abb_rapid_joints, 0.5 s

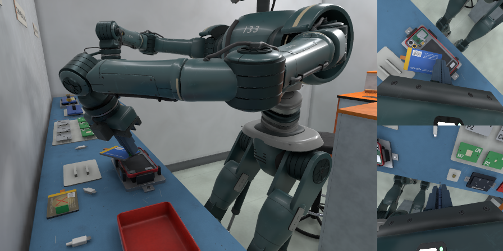R joints 100 55 -91 106 -82 96 -156, 443 -254 157, -1 0 -100, 45 -89 0, 9. L joints 80 23 -80 70 -71 97 -99, 475 74 76, -42 -28 -86, -55 84 0, 0. Torso joints 375. Base. Camera 592 629 290, -42 -86 -28, -90 44 -2
T_ROB_R: MoveAbsJ [99.8,55.2,-90.7,105.5,-82.3,95.9,-156.3], vmax, fine, tool0;
T_ROB_R: g_MoveTo 8.9;
T_ROB_L: MoveAbsJ [79.6,23.0,-80.5,69.8,-71.0,97.0,-98.7], vmax, fine, tool0;
T_ROB_L: g_MoveTo 0.0;
Set_torso [375.5];
Set_base [0.0,0.0,0.0];

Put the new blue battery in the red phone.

T_ROB_R: g_MoveTo 0.0;
T_ROB_L: MoveAbsJ [83.6,17.0,-88.5,64.5,-71.9,106.0,-127.3], vmax, fine, tool0;
Set_base [-0.1,0.0,0.0];
